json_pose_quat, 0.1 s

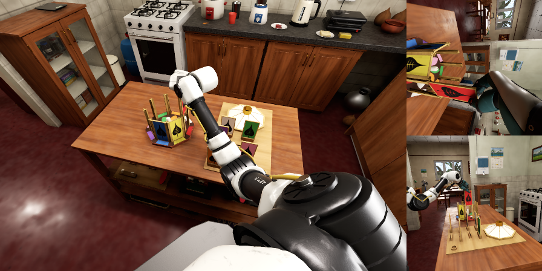R 634 -351 1077, 54 -49 -68, 71 70 6, 0, tips 14 39 125, 23 54 125, 6 53 126, -10 43 56, -22 41 51. Base. Head -35 50. Camera 55 -49 1542, 52 -37 -77, -58 -82 0
{"arm": {"position": [0.634, -0.351, 1.077], "rotation": [0.377, 0.363, 0.843, -0.127], "gripper": 0.000, "thumb": [0.014, 0.039, 0.125], "index": [0.023, 0.054, 0.125], "middle": [0.006, 0.053, 0.126], "ring": [-0.010, 0.043, 0.056], "little": [-0.022, 0.041, 0.051]}, "base": [0.000, 0.000, 0.000], "head": [-0.615, 0.874]}

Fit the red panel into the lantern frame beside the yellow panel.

{"arm": {"position": [0.634, -0.351, 1.071], "thumb": [0.014, 0.056, 0.118], "index": [0.022, 0.047, 0.123], "middle": [0.005, 0.044, 0.121], "ring": [-0.010, 0.043, 0.055], "little": [-0.021, 0.041, 0.052]}}
